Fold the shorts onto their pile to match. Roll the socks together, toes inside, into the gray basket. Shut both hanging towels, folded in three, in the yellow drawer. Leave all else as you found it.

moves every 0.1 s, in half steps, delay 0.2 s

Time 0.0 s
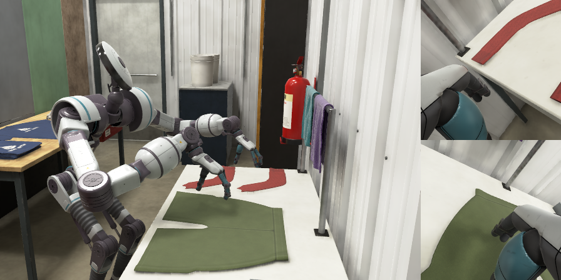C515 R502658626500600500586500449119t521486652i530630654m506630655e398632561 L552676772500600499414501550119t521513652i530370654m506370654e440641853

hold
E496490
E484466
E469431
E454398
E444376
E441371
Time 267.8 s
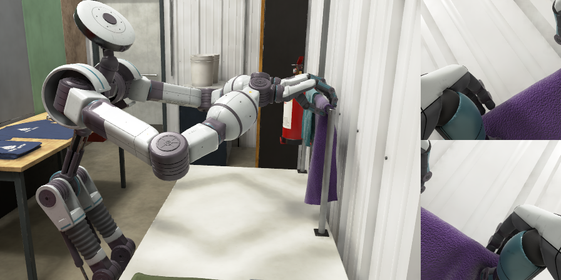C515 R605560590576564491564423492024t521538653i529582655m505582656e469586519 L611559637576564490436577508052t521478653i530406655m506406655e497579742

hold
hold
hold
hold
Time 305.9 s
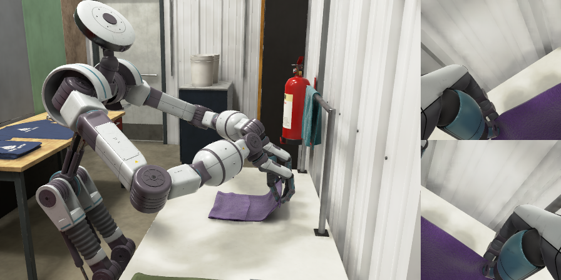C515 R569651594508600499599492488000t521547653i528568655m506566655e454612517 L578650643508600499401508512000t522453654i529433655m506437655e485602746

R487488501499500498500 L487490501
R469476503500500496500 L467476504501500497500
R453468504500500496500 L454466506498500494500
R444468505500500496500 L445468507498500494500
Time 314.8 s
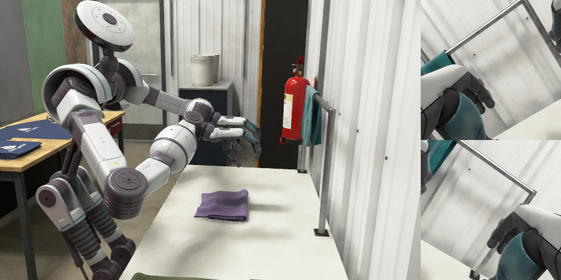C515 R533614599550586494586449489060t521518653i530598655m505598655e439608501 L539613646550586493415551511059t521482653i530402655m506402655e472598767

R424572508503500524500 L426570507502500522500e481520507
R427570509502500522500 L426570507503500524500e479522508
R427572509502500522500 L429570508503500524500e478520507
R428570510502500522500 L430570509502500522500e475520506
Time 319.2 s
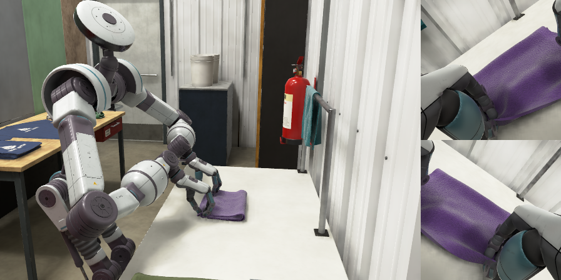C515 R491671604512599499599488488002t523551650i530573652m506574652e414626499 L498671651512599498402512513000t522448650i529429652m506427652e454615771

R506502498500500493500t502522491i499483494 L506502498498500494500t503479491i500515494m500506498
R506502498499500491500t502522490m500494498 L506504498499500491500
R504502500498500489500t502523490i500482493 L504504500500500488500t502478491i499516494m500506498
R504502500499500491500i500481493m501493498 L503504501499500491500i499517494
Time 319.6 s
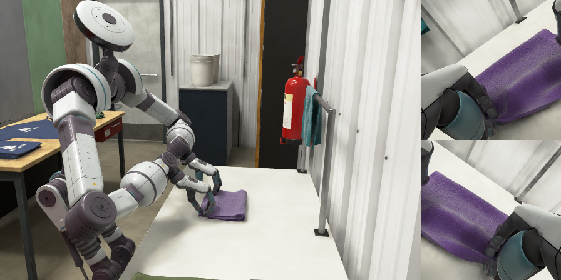C515 R492671604517599498598483488000t523552650i529573653m506572652e414626499 L500671651516599497402516513000t523447650i530429653m506429652e453616772

Lt502478490m501507497
Rt502524490 L503502501t503477490i499519493
Ri499480492m500493497
Lm500507497
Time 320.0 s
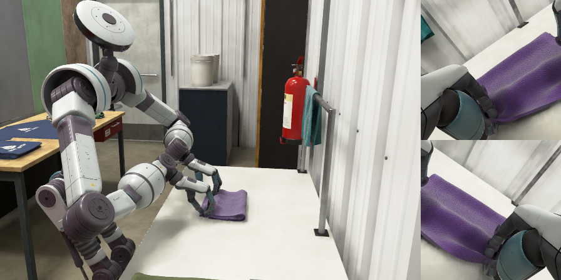C515 R493671604521598498597479488000t524551650i531573654m506571653e412627499 L500671651521598497403521513000t523447650i530429653m506430652e452617772

Rt501525489m500492497 Lt503476489i499519492m500508497
hold
R503500501499500498500 L503502501i500520492
R507486500i498479492 L507488500501498497500
R512468500500500496500 L512470500500498496500
R518452498e519486497 L518454498500500496500t503475489e516484499
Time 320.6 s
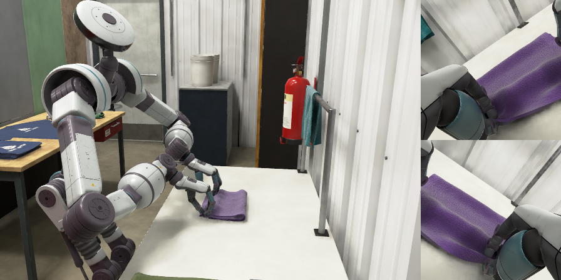C515 R493671604522598497597478488000t524552651i531573654m506570653e412627499 L500670651521598497403521512000t522447651i530429654m506431652e452617772

R519448497500500496500t502526488m501492496e524484497 L521448499501500494500e520478501
R524444497500500496500e525482498 L522444498501500494500
R527446497500500496500e526486500 L526444495500500496500i498521491m500507497
R528446496500500496500i499479491e526484500 L528444496498500494500
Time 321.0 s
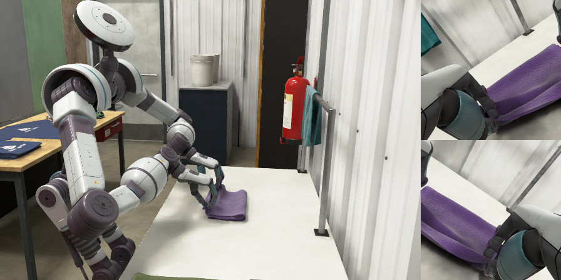C515 R497661603524597497596475488000t524551651i530573654m506570653e415625499 L504661650524597497404525512000t523446651i531429654m506433652e454614772

R528450496498500494500e524486501 L529450498t503475488
R528454496e523486502 L529454498500500496500
R527462497500500496500e521488503 L527462497500500496500
R518476498 L518476498
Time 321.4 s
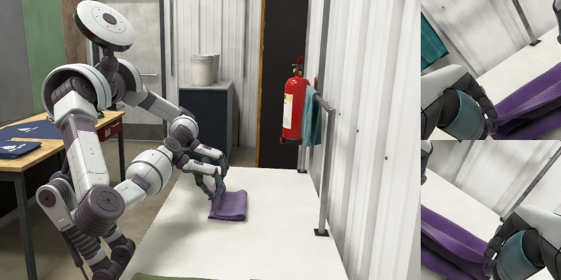C515 R502651602528596497595472489000t523551651i529573654m506570653e420621499 L510650650527596496405528512000t521446651i528428654m505434652e458611771

R506492498
hold
hold
hold
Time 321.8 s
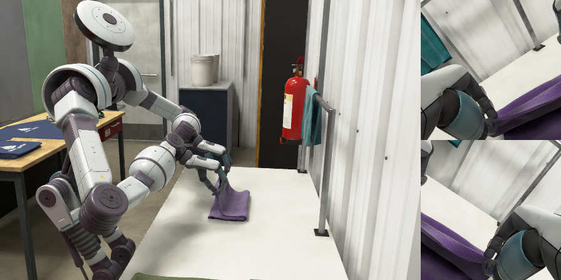C515 R505646602529596497595471489000t523551651i529573654m506570653e423620499 L513646649529596496405529512000t521446651i528428654m505434652e461609771

hold
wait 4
R513486499 L513488499
R528474496 L528474496
R540464496 L537462495
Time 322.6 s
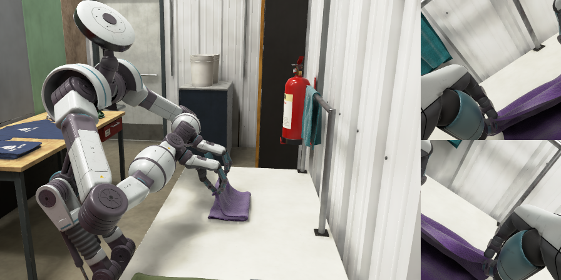C515 R505646602529596497595470489000t523551651i529573654m506570653e423620499 L513646649529596496405529512000t521446651i528428654m505434652e460609771

R542466495 L540462496
R542460495e531480504 L540460496
R542456495501502497500e533478503 L542456495501500497500
R544454495 L542454495
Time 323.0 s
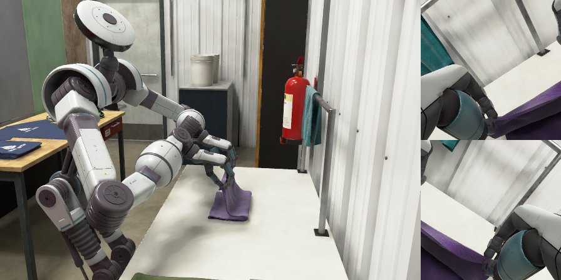C515 R513640601529596497595471489000t523551651i529573654m506570653e427618500 L520639648529596496405529512000t521446651i528428654m505434652e464607769

R546454494499500498500 L544452495e525474491
R550448492 L547450496499500498500e526470493
R551446494 L549448495
R547448496501500497500 L547448496499500498500
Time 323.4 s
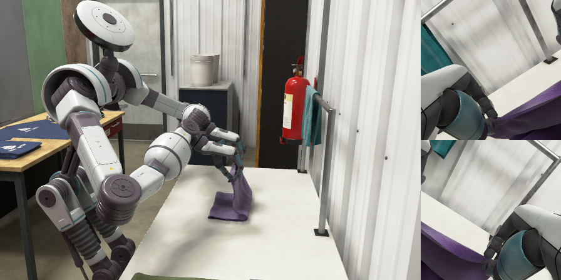C515 R522630600530595496595469488000t523551651i529573654m506570653e434613501 L529629647530595496405530512000t521446651i528428654m505434652e469603767

R547444496 L546444494
R543446494 L543446494500500496500
R543446494501500497500e529470505 L542448495e523474488
R542448495 L540450496
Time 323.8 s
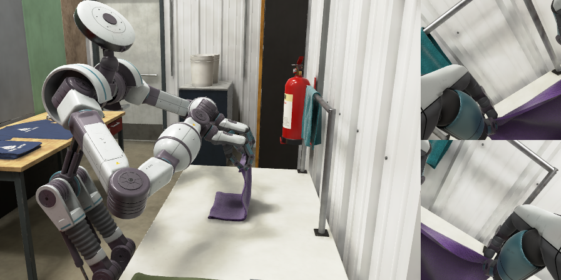C515 R532619599531595496594468488000t523551651i529573654m506570653e441609502 L538619646531595496406531512000t521446651i528428654m505434652e474598765

R539450494500500496500 L538450497499500498500
R534456495 L536456496
R533456496 L534456497501500497500
R531456497 L530458495501500497500
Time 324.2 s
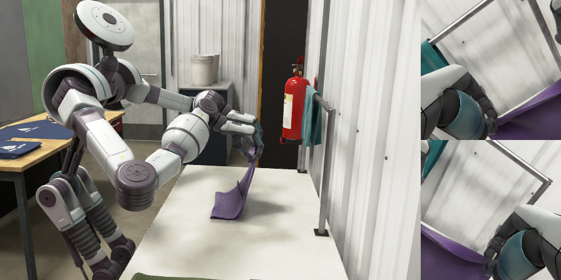C515 R540609598533594496594467489000t523552651i529573654m506570653e447604504 L546609645532594496406533512000t521446651i528428654m505434652e479593762

R527460497499500498500 L527460497
R517474496 L518474498499500498500
R506490498
R500500500
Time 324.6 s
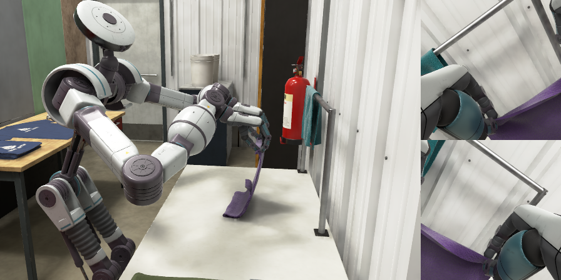C515 R546600597534594496593466489000t523552651i529573654m506570653e451600506 L552600644534594496407534512000t521446651i528428654m505434652e482590759

hold
hold
hold
hold
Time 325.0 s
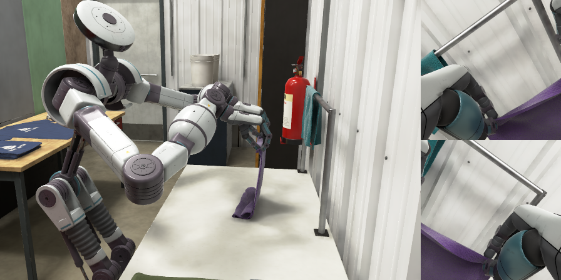C515 R547600597534594496593466489000t523552651i529573654m506570653e452599506 L553600644534594496407534512000t521446651i528428654m505434652e483590759

hold
hold
hold
hold
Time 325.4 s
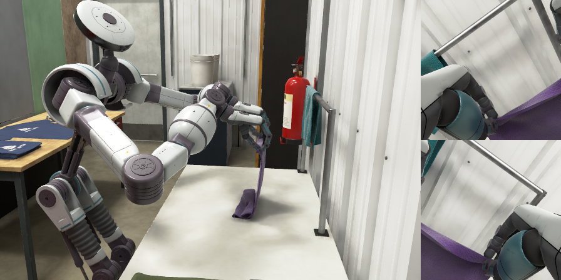C515 R547600597534594496593466489000t523552651i529573654m506570653e452599506 L553600644534594496407534512000t521446651i528428654m505434652e483590759

hold
hold
hold
hold
